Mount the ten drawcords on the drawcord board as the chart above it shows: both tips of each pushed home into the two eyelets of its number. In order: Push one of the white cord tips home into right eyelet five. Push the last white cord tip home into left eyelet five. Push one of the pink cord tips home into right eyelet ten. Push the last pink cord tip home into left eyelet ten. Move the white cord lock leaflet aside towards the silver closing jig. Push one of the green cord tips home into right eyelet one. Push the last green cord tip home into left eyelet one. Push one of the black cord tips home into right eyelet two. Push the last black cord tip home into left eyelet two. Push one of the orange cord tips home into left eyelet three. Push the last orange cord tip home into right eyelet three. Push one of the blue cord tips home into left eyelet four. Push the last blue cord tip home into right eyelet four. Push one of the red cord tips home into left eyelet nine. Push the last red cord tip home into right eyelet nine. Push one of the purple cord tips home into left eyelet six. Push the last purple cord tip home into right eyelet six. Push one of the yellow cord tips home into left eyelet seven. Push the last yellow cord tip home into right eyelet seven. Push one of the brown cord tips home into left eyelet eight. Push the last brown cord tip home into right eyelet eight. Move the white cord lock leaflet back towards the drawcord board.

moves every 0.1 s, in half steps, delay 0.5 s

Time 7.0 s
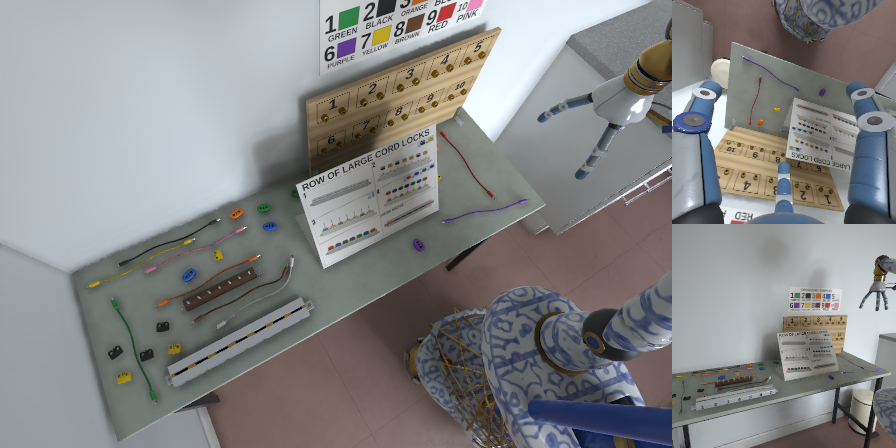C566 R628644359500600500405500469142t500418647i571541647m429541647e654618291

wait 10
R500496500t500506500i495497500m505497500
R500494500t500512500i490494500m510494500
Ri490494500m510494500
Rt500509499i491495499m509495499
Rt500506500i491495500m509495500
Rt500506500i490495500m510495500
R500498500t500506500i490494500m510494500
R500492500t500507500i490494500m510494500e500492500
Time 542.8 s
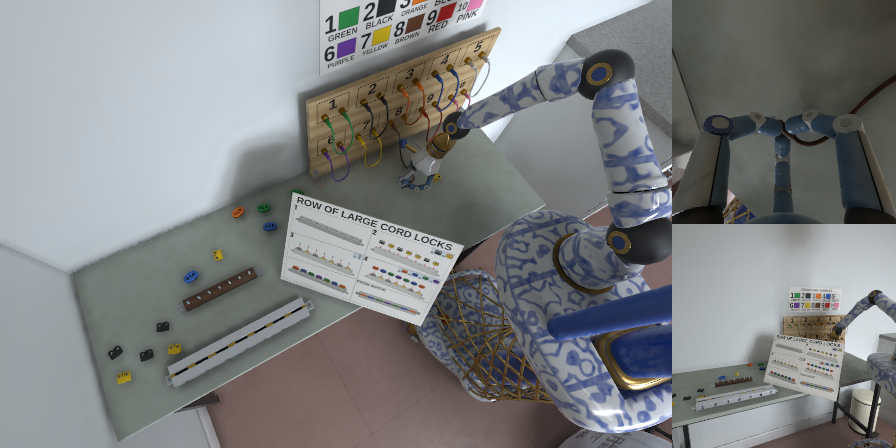C566 R565747391466592480579540547008t500489630i511504632m488505633e638628387

R499496504510480503500t500500501
R497494507521462503500i490499494
R493492509531444504500
R492488511537428505500
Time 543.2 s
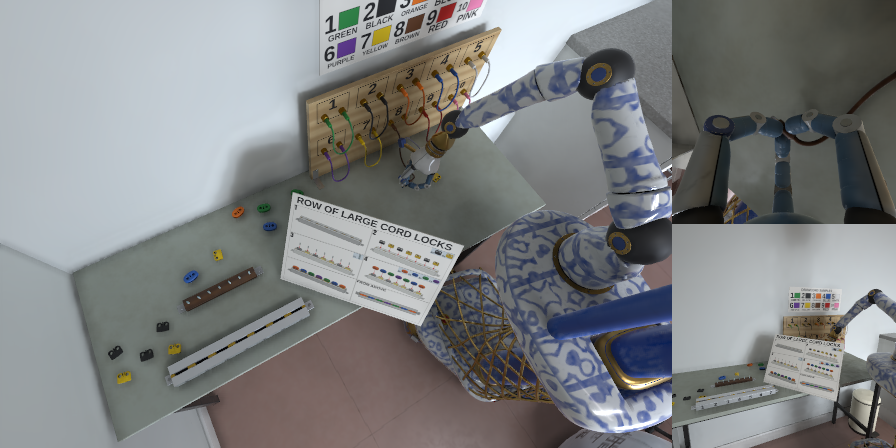C566 R565747391466592480579539548007t500490630i511504632m488505632e638628387

R490486514541418504500m510498493
R490486516542414500500
R490488516542414498500e486490490
R492486515542412494500
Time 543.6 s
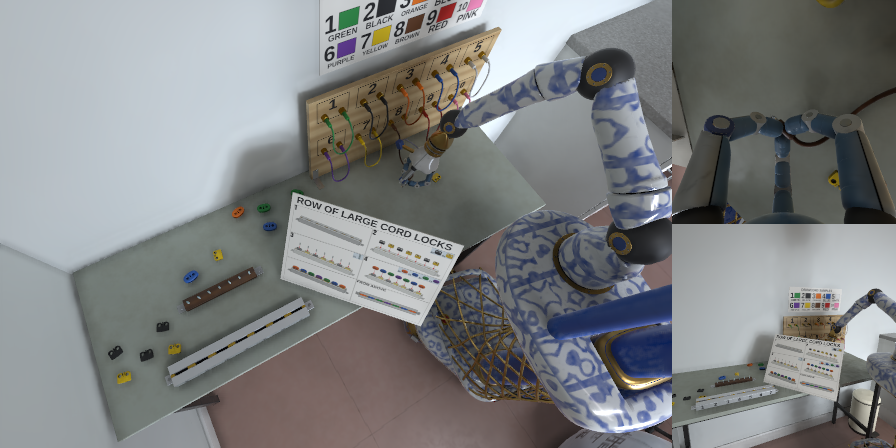C566 R565746392469594484562533571007t500490630i511504632m488505633e636626385

R496486517541412490500m511498492
R498488516542412484500t500499501
R500490514543414477500
R502488516545414473500i489500493
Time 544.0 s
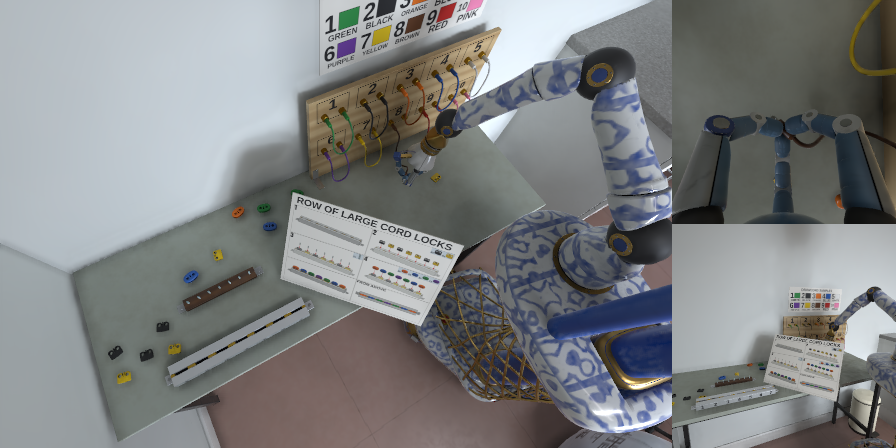C566 R562744396474596495506506600007t500490630i511504632m488505633e633624383

R504486516542412470500e467486468
R505488518539414464500t500499501e470492474
R505490518538416458500e468496474
R504488516536416454500
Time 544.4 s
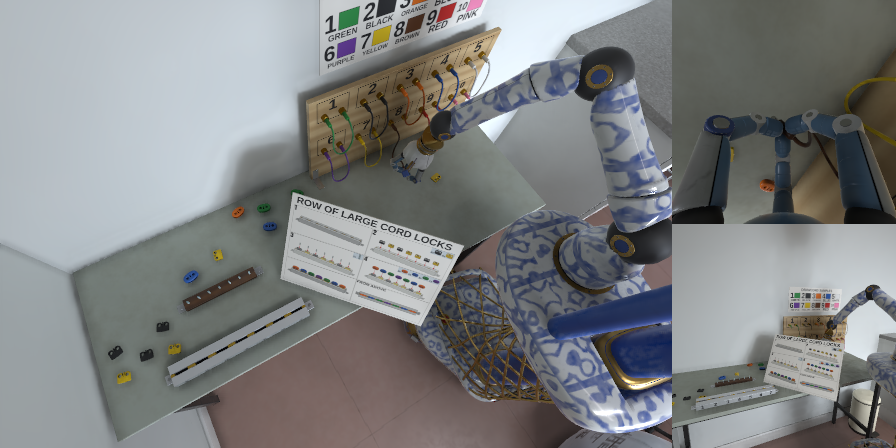C566 R562741400482598511444481580007t500490631i511504632m488505632e628621378

R504488516533418451500t500500501
R504490516530420445500
R504492516530422441500
R504492516527426437500
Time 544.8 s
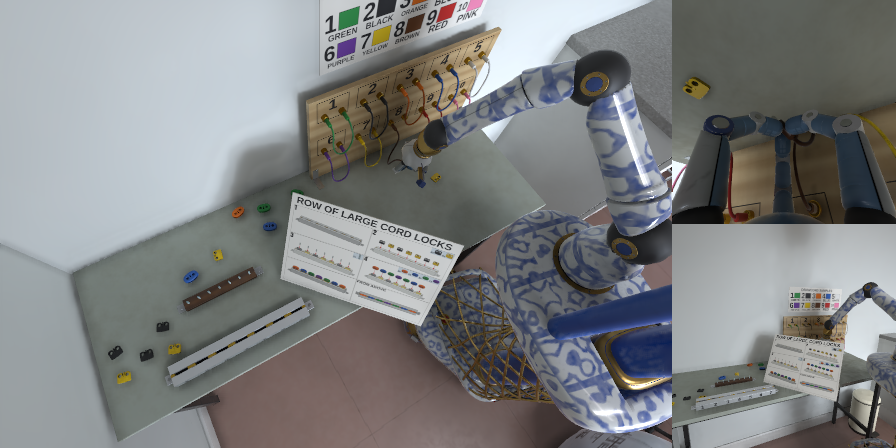C566 R564739404492595531404484523008t500489631i511505632m488505632e622618372

R506490515524428432500
R506490515522432428500m511497492
R506492515519434424500
R506492515517436421500
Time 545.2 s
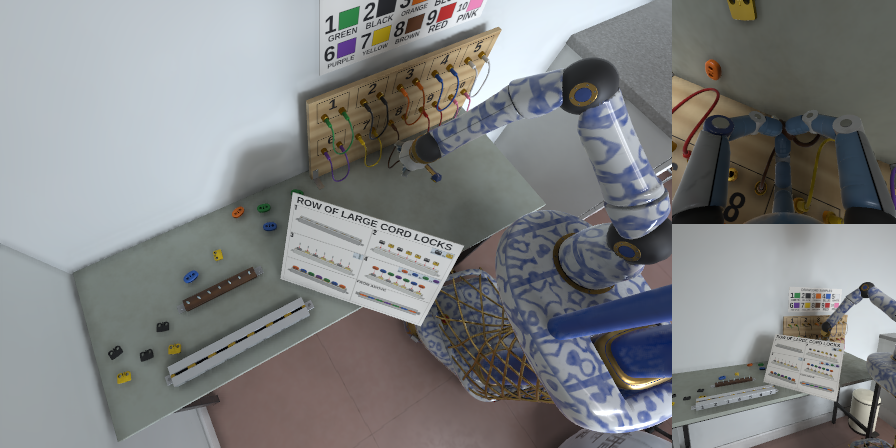C566 R565737408502586550409523464008t500489631i510505632m488505632e615619367

R504492516516440419500e467530483
R504492516514446417500
R507492517512450413500
R507492517509454410500
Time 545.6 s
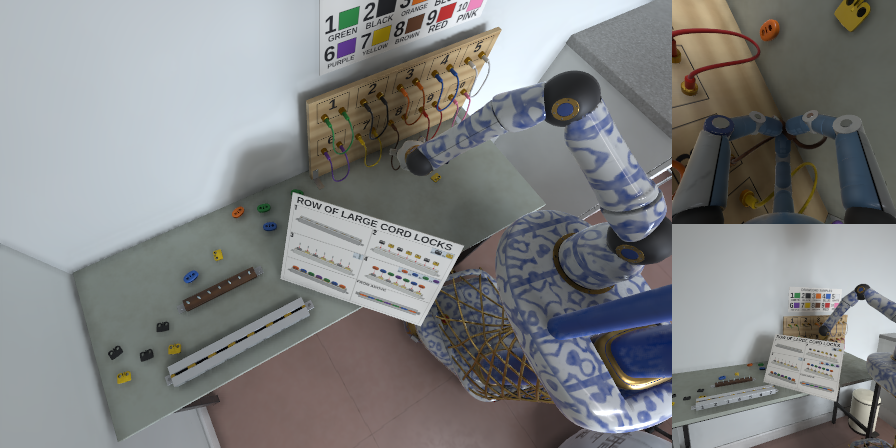C566 R566734412512573567461565435008t500489631i510505632m488505632e607623363

R505492518509458410500m512497491
R503486522508468420500
R502480526510476432500
R498474531511486452500
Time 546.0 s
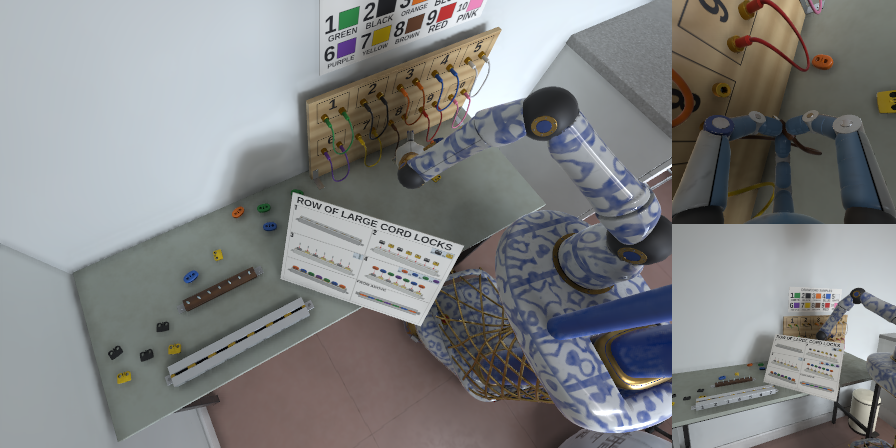C566 R568732416520556580533573440008t500489631i510505632m488505632e601629359

R493472533512494472500
R492476529510500486500
R493482523507500495500
R494490515
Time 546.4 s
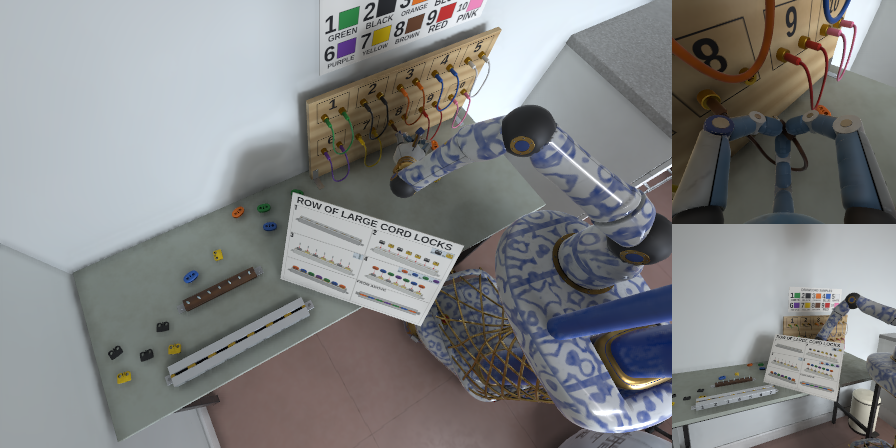C566 R569729421526537589581542459008t500489631i510505632m488505632e595636355

R496494511
hold
hold
hold
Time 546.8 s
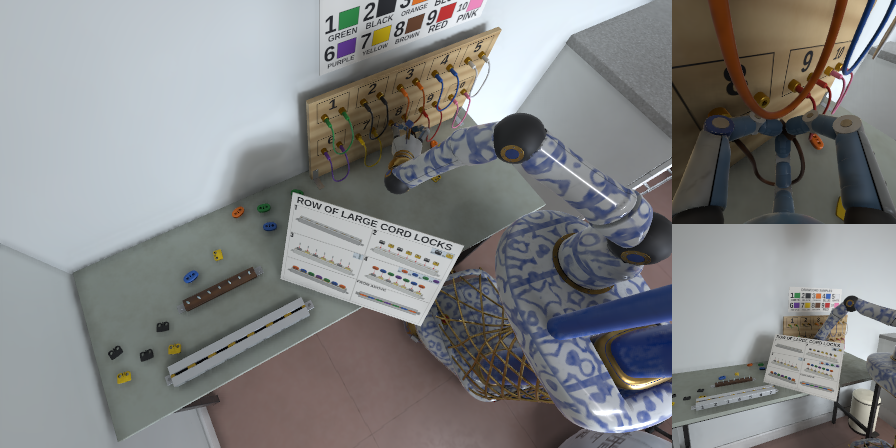C566 R567724428529527592587533463008t500489631i510505632m488505632e593639355

R500500502498498498500
R499500506
R497500510496496499500e508498515
R497500510496496499500e508498515
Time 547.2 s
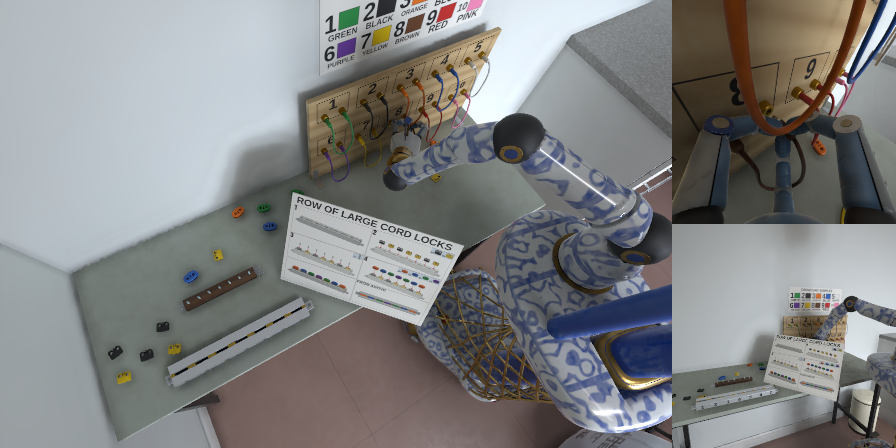C566 R566723429528527592587533464008t500489631i510505632m488505632e593640355

R497500510498498498500e503500506
R496500511
R494500511
R494498511
R495498509t500499501
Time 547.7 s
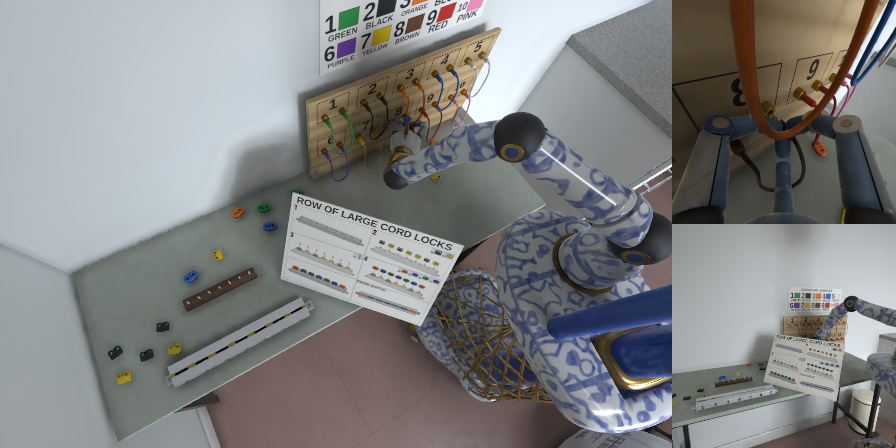C566 R566723431527529592588531465008t500489631i510505632m488505632e595639357

R495498509
Rt500503498i492495495m508495495
Rt500503497
hold
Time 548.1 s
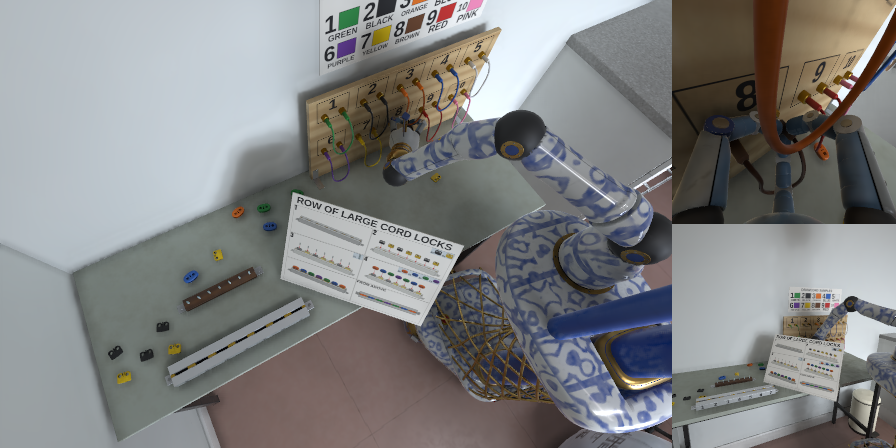C566 R565723432527529592589530465008t500489631i510506632m488506632e594640357

Rt500501499
Ri494497496m507497496
R498500502i498499499m502499499
R500500500t500499501i500501500m500501500
